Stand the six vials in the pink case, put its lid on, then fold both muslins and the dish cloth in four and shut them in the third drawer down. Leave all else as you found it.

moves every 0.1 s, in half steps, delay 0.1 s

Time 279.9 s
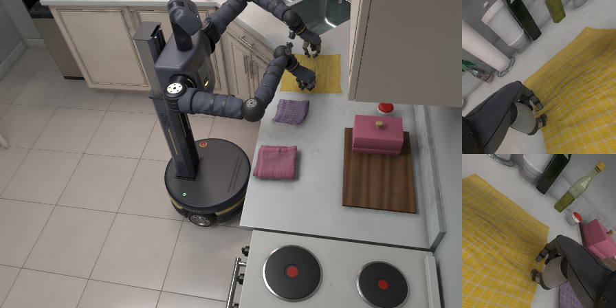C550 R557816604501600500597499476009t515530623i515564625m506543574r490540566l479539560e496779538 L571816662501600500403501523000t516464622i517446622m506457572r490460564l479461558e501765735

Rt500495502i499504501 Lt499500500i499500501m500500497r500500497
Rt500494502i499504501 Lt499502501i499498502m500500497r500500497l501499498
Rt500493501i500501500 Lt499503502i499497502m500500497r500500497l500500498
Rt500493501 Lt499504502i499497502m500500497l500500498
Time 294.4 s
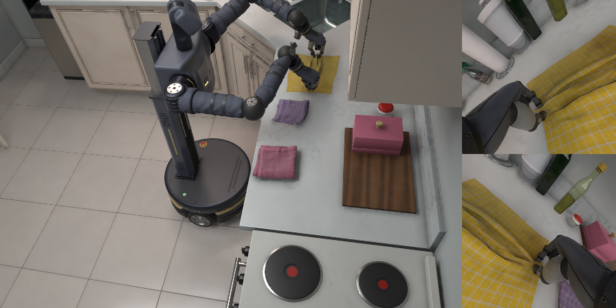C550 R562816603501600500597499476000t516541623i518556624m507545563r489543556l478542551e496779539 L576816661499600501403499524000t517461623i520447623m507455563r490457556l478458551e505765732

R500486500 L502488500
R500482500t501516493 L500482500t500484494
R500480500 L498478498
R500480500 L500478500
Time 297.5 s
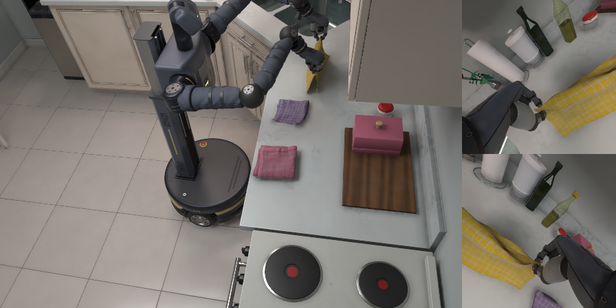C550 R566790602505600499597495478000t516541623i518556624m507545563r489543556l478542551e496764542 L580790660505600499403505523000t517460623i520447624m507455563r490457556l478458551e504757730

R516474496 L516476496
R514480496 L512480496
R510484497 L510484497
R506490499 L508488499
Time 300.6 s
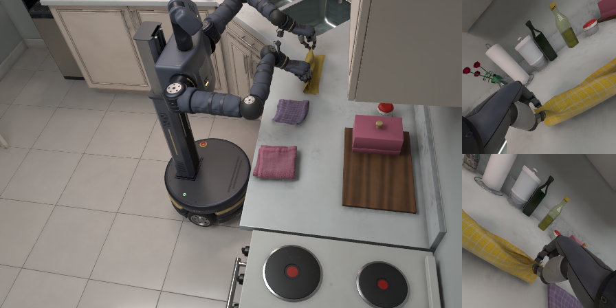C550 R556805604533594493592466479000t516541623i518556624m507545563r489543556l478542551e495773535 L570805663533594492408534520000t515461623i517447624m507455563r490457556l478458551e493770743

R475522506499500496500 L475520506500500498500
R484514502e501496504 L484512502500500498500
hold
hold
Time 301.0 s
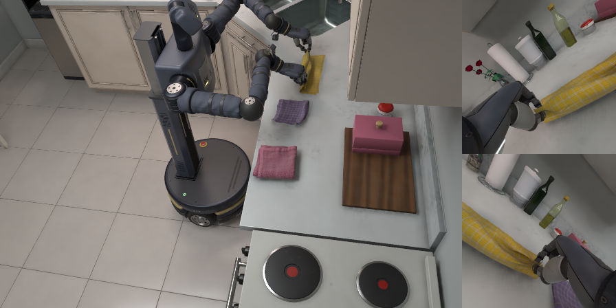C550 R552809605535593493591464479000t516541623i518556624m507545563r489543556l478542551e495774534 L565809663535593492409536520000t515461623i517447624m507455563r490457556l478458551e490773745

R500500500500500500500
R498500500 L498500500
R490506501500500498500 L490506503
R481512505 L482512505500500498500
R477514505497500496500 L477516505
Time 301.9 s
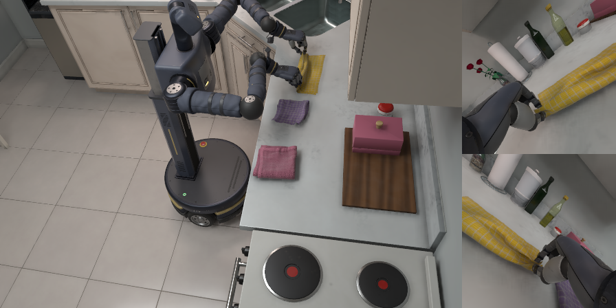C550 R546812606537593492590462480000t516541623i518556624m507545563r489543556l478542551e495773535 L560813665536593492410537521000t515461623i517447624m507455563r490457556l478458551e485775748

R476508503e501486506 L477508505
R484506502e501492504 L484504504
Re500498502 L494502501
hold
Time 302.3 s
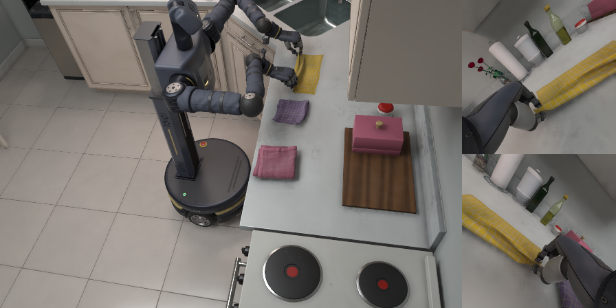C550 R542814607537592492590462480000t516541623i518556624m507545563r489543556l478542551e495770536 L555814666536593492410537521000t515461623i517447624m507455563r490457556l478458551e482775750

hold
hold
hold
R500498500500500502500 L500498500500498502500
R500496500503500504500t501510496i501488495m500500502r500499502l500499501 Lt502488495i502510495m500500502r500500502l500501501
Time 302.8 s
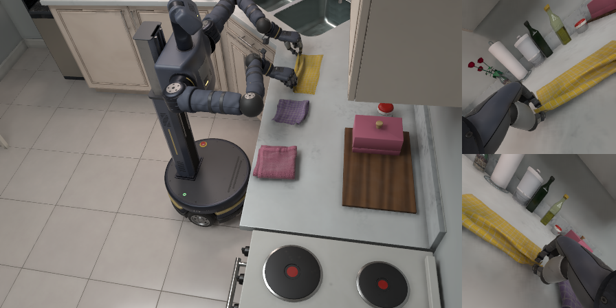C550 R542814607537593492590462480000t516541623i518556624m507545563r489543556l478542551e495770536 L555814666536593492410537521000t515461623i517447624m507455563r490457556l478458551e482775750

R500496500503500504500t500498500i499500499m500499507r501497503l501498505 L500498500501500504500t501500499i500498499m500503504r500503503l501501503
R498496500501500504500t499488502i497508501m500500508r500498508 L498498500501500504500t500510501i498489501m499501509r500502505l501503506
R496496501501500506500t499486502i498510502m500499507r500499505l501499506 L496496501501500504500t500512502i498487502m499500506r500501504l500502505
R494496501501500506500i498509501m500501504r500500503 L494496501501500506500t500511502i498489502m500500503r500500503l500501503
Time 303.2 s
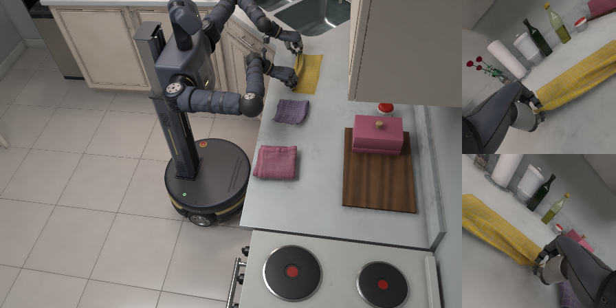C550 R542814607534594493591465479000t516538623i517558624m507544569r490540560l478540555e495770536 L555814666534594492409535521000t515463623i517444624m507457568r490460559l479460554e482775749

R492498501501500506500t500495500i499504500m500500502r500500502l501499503 L492496503501500508500t500504501i499496501m500500502r500500502l500500502
R488498502501500508500t500499500i500501500m500500502r500500502l500500502 L488496502503500508500t500501500m500500502r500500502
R484496504503500510500r500500502l500500501 L486496502503500508500m500500502r500500502l500500502
R484496504503500510500r500500502 L484498504501500510500m500500502r500500502
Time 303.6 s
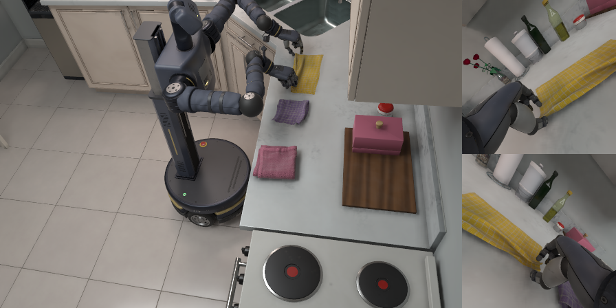C550 R540813608529595493593470479013t515528624i515566625m507544573r490540564l479539559e495769536 L553813667529595493407530521012t515472625i515433626m506457572r490459563l478461558e482774749

R484496502501500510500r500500501 L484498504502500512500r500500502
R484494502502500512500 L484494504504500512500r500500502l501500501
R486490504504500514500 L486490502504500514500
R488488502504500514500 L488486502504500514500
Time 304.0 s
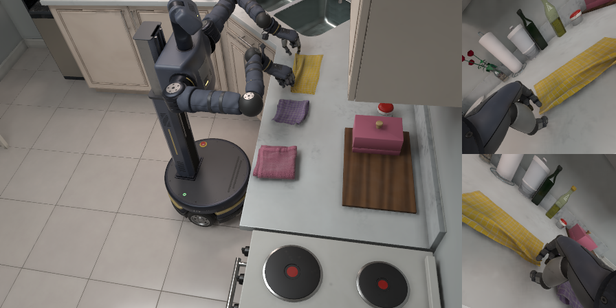C550 R536812609522598495595478478013t515528625i515566626m507544574r490540566l478539560e494769535 L549812667522598495405522521012t515472624i515434626m506457574r490460565l478461559e482774749

R492478501502500514500 L492478501502500514500
R496470501502500514500 L496470501502500514500
R502462500504500514500e494468501 L504462499504500514500
R508458497504500514500e490454499 L508458497504500514500
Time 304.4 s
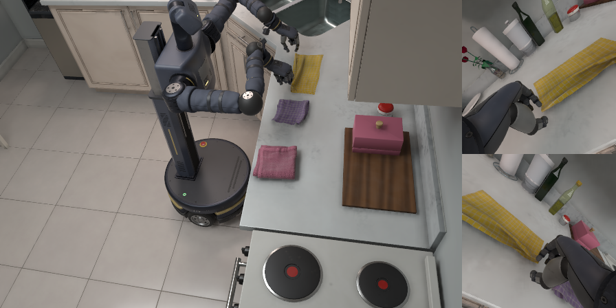C550 R534808609511599497597488478013t515528625i515566626m507544574r490540566l478539560e494767535 L547808668511599497403512522012t515472624i515434626m506457574r490460566l479461560e484771748

R510460497501500510500e492462501 L510460497503500510500
R510468499501500506500e497480505 L508468497501500506500
R506482499e498490502 L506480499
hold
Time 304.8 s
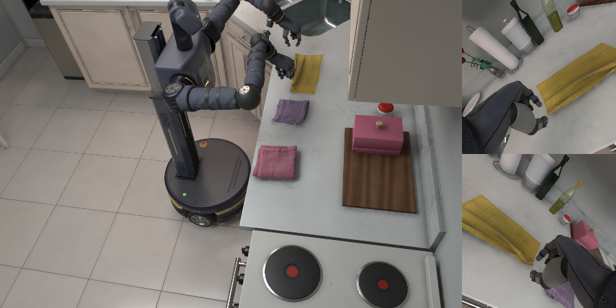C550 R535800609504600499597496478013t515528625i515566626m507544574r490540566l478539560e493760536 L549800667504600499403504522012t515472624i515434626m506457574r490459566l479461560e488767745

hold
hold
R500496488 L501500492500506500500t500508500i500493500
R501490478500498500500 L504500485500514500500t500516500i500484500
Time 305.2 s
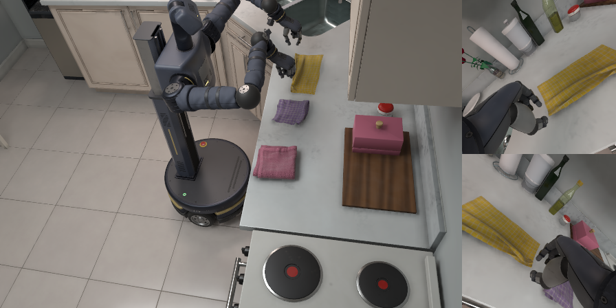C550 R536799609504600499597496478013t515528625i515566626m507544574r490540566l478539560e492759536 L549799667504600499402504522012t515472624i515434626m506457574r490459566l479461560e488767745

R499486464 L505498477502522500500t500518500i500482500
R499484454500496498500 L506498471502528500500
R501480449500496498500 L507498467500530500500
R501480449500496500500 L507496467500530500500
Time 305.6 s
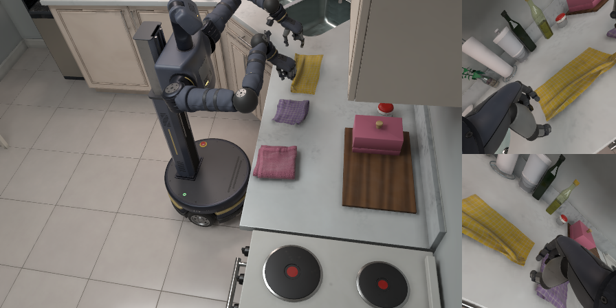C550 R536796602504600499598496480013t515528625i515566626m507544574r490540566l478539560e489758529 L550799663503600499407503536038t515490625i515416626m506457574r490459566l479461560e490766744

R501482449500496500500 L510496468500530500500
R498484448500496498500 L508498469500530502500
R496488448 L508498469500530502500
R496490448500498500500 L507496467500530500500
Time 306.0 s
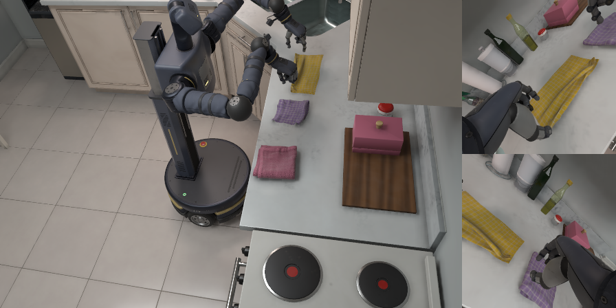C550 R536792591505600499598495482013t515528625i515566626m507544574r490540566l478539560e483758519 L552798656502600499418502556041t515492624i515414626m506457574r490459566l479461560e494765741

R496492448 L508496469500530500500e518488483
R496492448500498500500 L508498469500530500500
R496494448 L508498469500530500500
R496494446500498500500 L507498467500532500500
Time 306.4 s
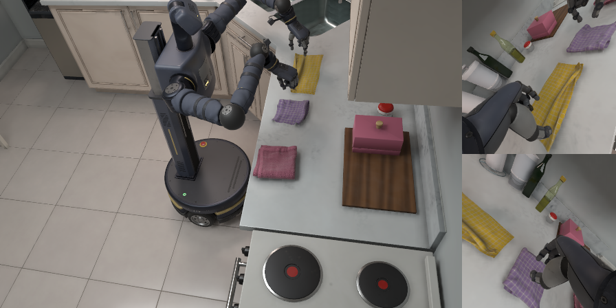C550 R535790579505600499599494484013t515528625i515566626m507544574r490540566l478539560e476760510 L554798649502600499432502574041t515492624i515414626m506457574r490459566l479461560e499763737

R496494446 L508498469500532500500
R494494446 L508496469500530500500
R494494448500498500500 L507498467500530500500
R496494448 L505500465500530500500
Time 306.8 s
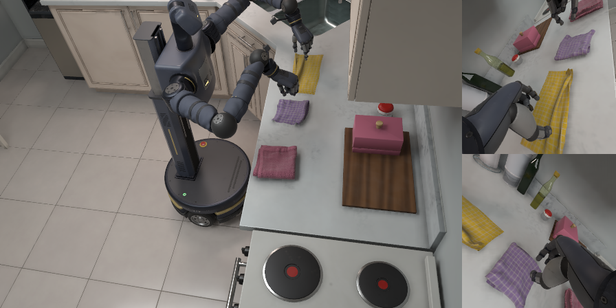C550 R534789568505600499599494485013t515528625i515566626m507544574r490540566l478539560e469762503 L555797642501600499452501587041t515492624i515414626m506457574r490459566l479461560e504763732

R497494452 L503506465500530500500
R496496460 L501508464500530500500
R496498472500498500500 L499508464500530500500e525498466
R497498482 L498510462500530502500
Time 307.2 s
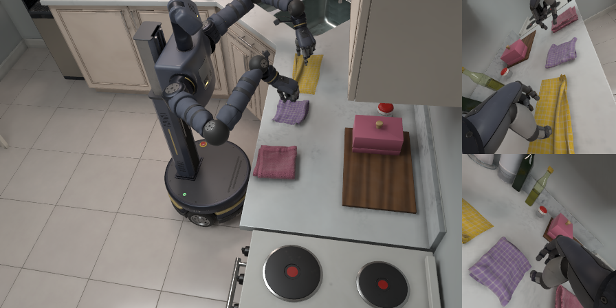C550 R533788557506600500599494486013t515528625i515566626m507544574r490540566l478539560e461764497 L556798634501600499473501596041t515492624i515414626m506457574r490460566l479461560e510763725

L498510462500530500500
R502498498 L498510462500530500500
L498510462500530500500
L498508462500530500500
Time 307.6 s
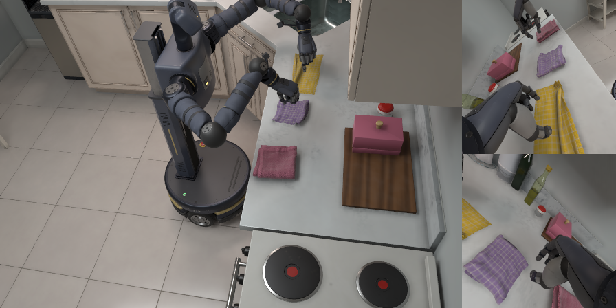C550 R533788555506600500599494486013t515528625i515566626m507544574r490540566l478539560e460764496 L556800626500600499495501600041t515492624i515414626m506457574r490459566l479461560e516764717

L498510462500530500500
L498510462500530500500
L499516464500528500500e520504455
L497520468500522500500
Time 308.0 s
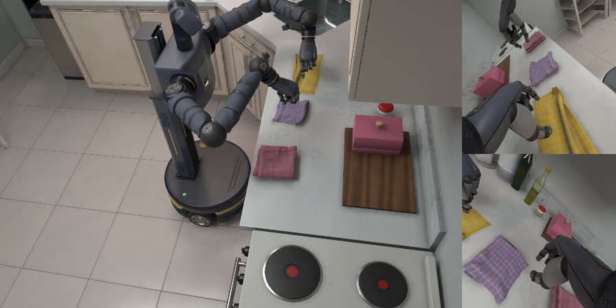C550 R533788555506600500599494486013t515528625i515566626m507544574r490540566l478539560e460764496 L555802618500600499518501598041t515492624i515414626m506457574r490460566l479461560e522766707

L499530478500512500500
L498538486
L499538494
L499534496500500500500
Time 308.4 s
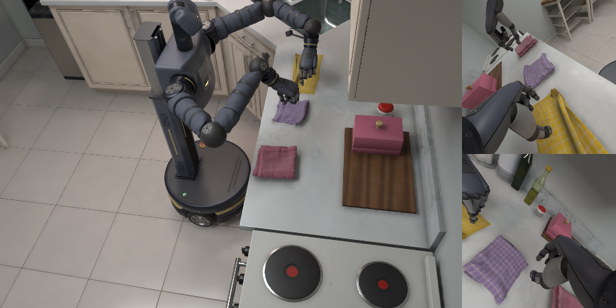C550 R533788555506600500599494486013t515528625i515566626m507544574r490540566l478539560e460764496 L555808612500600499529501596041t515492624i515414626m506457574r490459566l479461560e524769701

L500524498
L500516498
L500508500
hold
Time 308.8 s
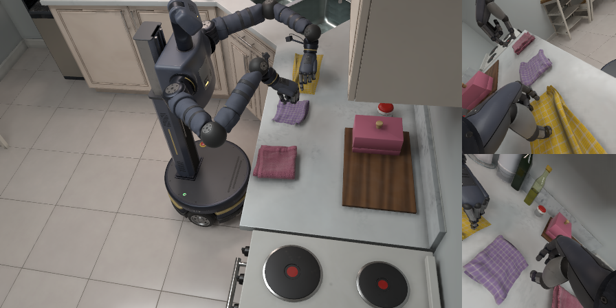C550 R533788555506600500599494486013t515528625i515566626m507544574r490540566l478539560e460764496 L555814612500600499529501596041t515492624i515414626m506457574r490460566l479461560e525771701

hold
hold
L500502502
L501508504
L501512506
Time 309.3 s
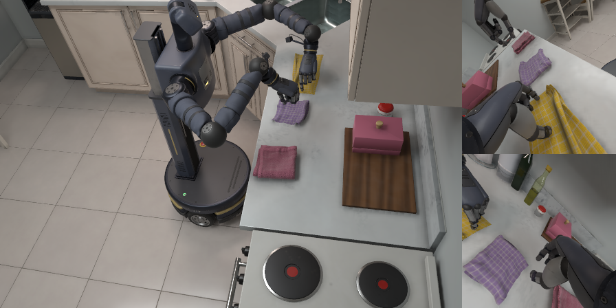C550 R533788555506600500599494486013t515528625i515566626m507544574r490540566l478539560e460764496 L555815612500600499529501596041t515492624i515414626m506457574r490459566l479461560e525772701

L501516504
L500516502
hold
L502514502
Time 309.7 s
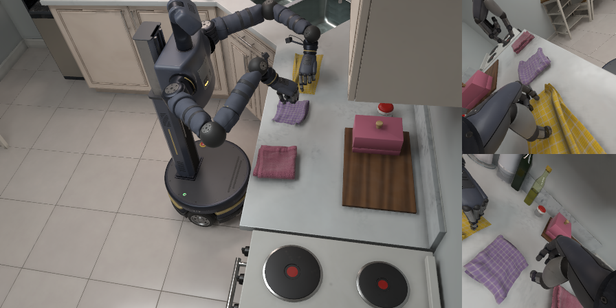C550 R533788555506600500599494486013t515528625i515566626m507544574r490540566l478539560e460764496 L555816612500600499529501596041t515492624i515414626m506457574r490460566l479461560e524773702

L502512502i500501499
hold
hold
L500510502
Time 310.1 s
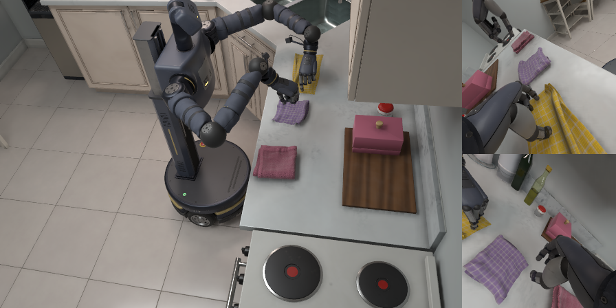C550 R533788555506600500599494486013t515528625i515566626m507544574r490540566l478539560e460764496 L555816612500600499529501596041t515492624i515415625m506457574r490459566l479461560e524773702

hold
hold
Lt500496500i500506501
Lt500488500i500514501
hold
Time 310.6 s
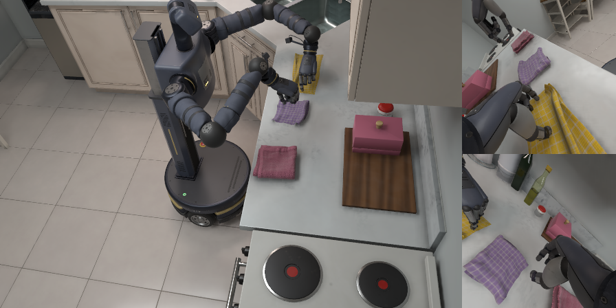C550 R533788555506600500599494486013t515528625i515566626m507544574r490540566l478539560e460764496 L555816612500600499529500596040t515491624i514416625m506457574r490460566l479461560e525773702

Lt501490500i501512500
Lt501491500
Lt501491500i501507500
Lt500492500i500506500
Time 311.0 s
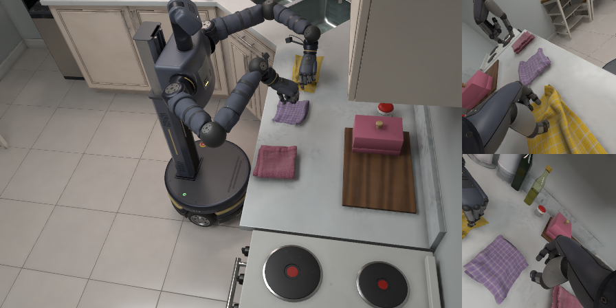C550 R533788555506600500599494486013t515528625i515566626m507544574r490540566l478539560e460764496 L555816612500600499529501596021t515479624i515428626m506457574r490460566l479461560e524773702

Lt500496500i500506500
Lt500500499i500503500
Lt501492498i502511497m500500499r500500499l500500499
Lt502483496i503519495m500500497r500500497l500500497
L503510504504500499500t502480494i503522493
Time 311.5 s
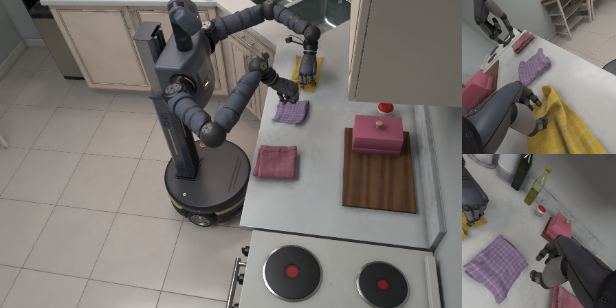C550 R533788555506600500599494486013t515528625i515566626m507544574r490540566l478539560e460764496 L555816612500600498529502596013t515473624i515434625m506457574r490459566l479461559e524773702

L500508502i502514495m500500497r500500497l501500497
Lt500494498i501505498m500500497r500500497l501499498
L500508500t500498500i500502500m500500497l501499498
Lt500500501i500499501m500500497r500500497l500500498
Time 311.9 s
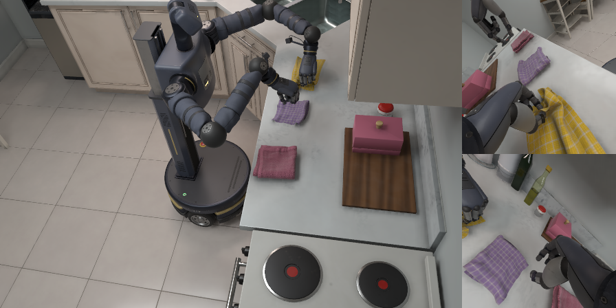C550 R533788555506600500599494486013t515528625i515566626m507544574r490540566l478539560e460764496 L555817612500600500529500596000t516462621i517446622m507457570r490460562l479461556e524773702

Lt499502501i499498501m500500497l500500498
Lt499502501i499497501m500500497r500499498
Lt499503502i499496502m500499499l500499499
Lt499504502m500499501r499499500l500500501
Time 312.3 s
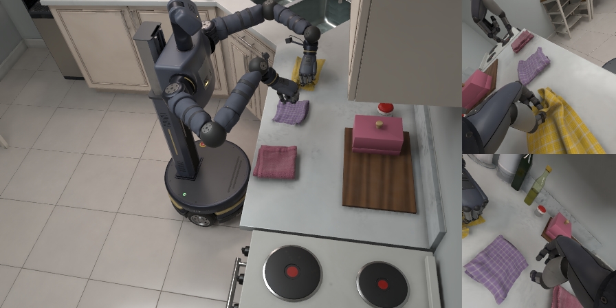C550 R533788555506600500599494486013t515528625i515566626m507544574r490540566l478539560e460764496 L555816612500600500529500596000t516463622i517446623m507457566r491459559l479460553e525773702

Li499496502m500500503r499500502l500500502
Lt499503501i499497501r500500503
Li500498501m500500503l500500502
Lt500497499i500503499r500500502
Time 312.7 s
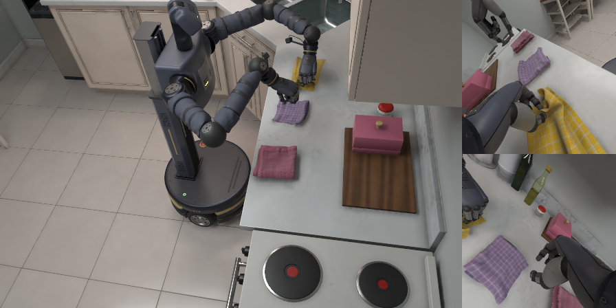C550 R533788555506600500599494486013t515528625i515566626m507544574r490540566l478539560e460764496 L555816612500600500529500596000t516463623i516445624m507456569r490459561l478460555e525773702

Lt501489497i502510497m499500500r500500499l501500500
L500508502t502483494i503516494m500500497r500500497l500499498
hold
Lt501483493i502516493m500500497r500500497l500499498
L500508502m500500497r500499497l500499498
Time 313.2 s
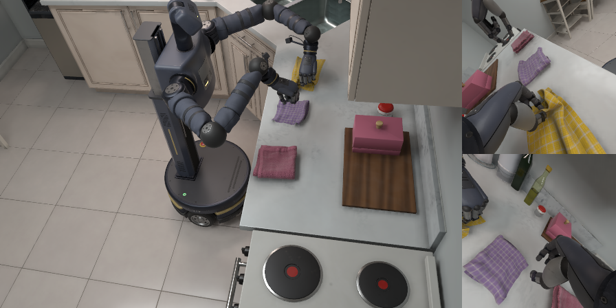C550 R533788555506600500599494486013t515528625i515566626m507544574r490540566l478539560e460764496 L555816612500600500529500596000t516462623i517447624m507456567r490459559l478459554e525773702

Lm500500497l500499498
Ll500500498
Li503516493m500499498r499499499
Lt501482493
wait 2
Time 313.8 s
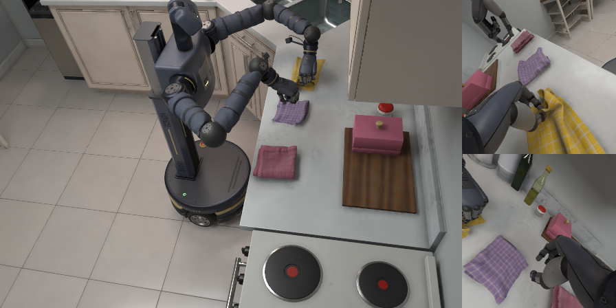C550 R533788555506600500599494486013t515528625i515566626m507544574r490540566l478539560e460764496 L555816612500600500529500596000t516462623i517447624m507455563r490457556l478458551e525773702

L500506502
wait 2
L500498502
L500490502502502502500
L502484502500502502500
L503480504
L501476506498500500500
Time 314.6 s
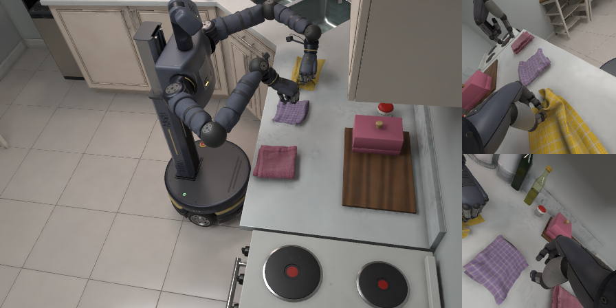C550 R533788555506600500599494486013t515528625i515566626m507544574r490540566l478539560e460764496 L555814613499600500530500596000t516462623i517447624m507455563r490457556l478458551e525772701

L501474508
L504474512496500501500
L504474512496500501500
L504478514496500503500
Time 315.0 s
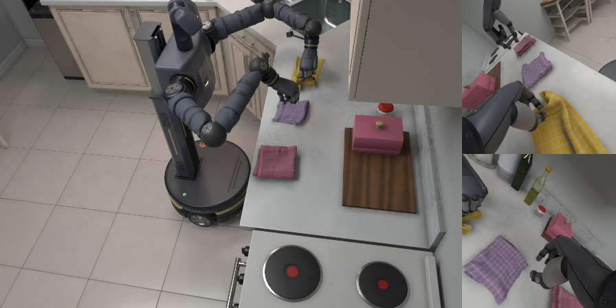C550 R533788555506600500599494486013t515528625i515566626m507544574r490540566l478539560e460764496 L556809614499600498530502595000t516462623i517447624m507455563r490457556l478458551e524771702

L504480514496500503500
L503490510
hold
L500500500
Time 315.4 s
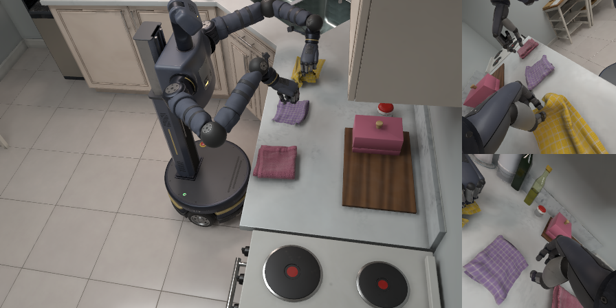C550 R533788555506600500599494486013t515528625i515566626m507544574r490540566l478539560e460764496 L557805617498600496530505595000t516462623i517447624m507455563r490457556l478458551e523770704

hold
L500500500498500500500
L501498510494500499500
L505496519492502499500e491500522
L508494525490502501500
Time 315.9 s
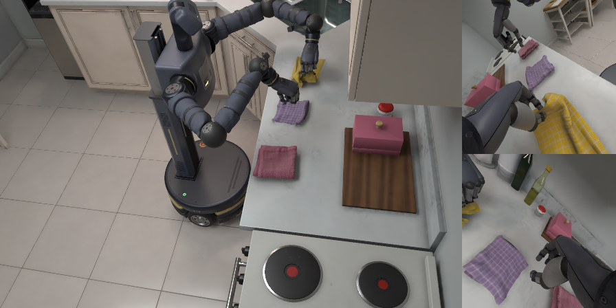C550 R533788555506600500599494486013t515528625i515566626m507544574r490540566l478539560e460764496 L557805617498600494530506595000t516462623i517447624m507455563r490457556l478458551e523771705

L508496527490500503500
L508502529490500503500i503517493
L510502529492500503500
L510504527492500503500
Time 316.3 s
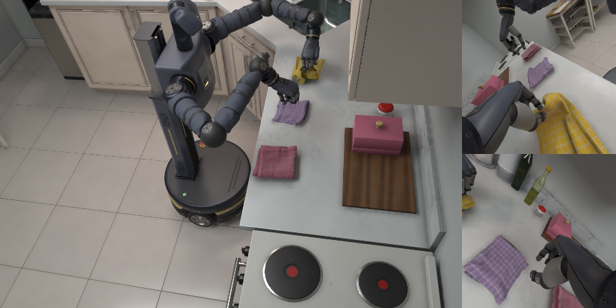C550 R533788555506600500599494486013t515528625i515566626m507544574r490540566l478539560e460764496 L559804623497599487530514594000t516462623i517447624m507455563r490457556l478458551e521773710

L508506525490500503500t501481493
L507508523492500503500i502517492
L505508519
L504506512498500500500i502518492
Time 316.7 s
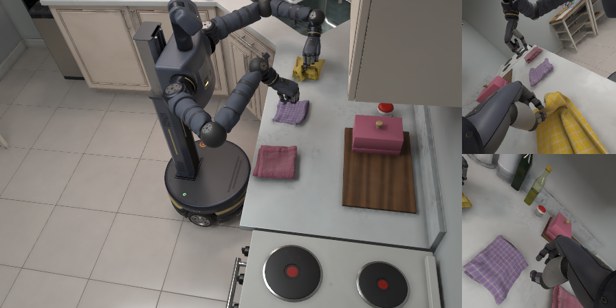C550 R533788555506600500599494486013t515528625i515566626m507544574r490540566l478539560e460764496 L560806628494598481530520593000t516462624i518447625m507455563r490457556l478458551e519776714

hold
Lt501481492
Lt502480492
hold
hold
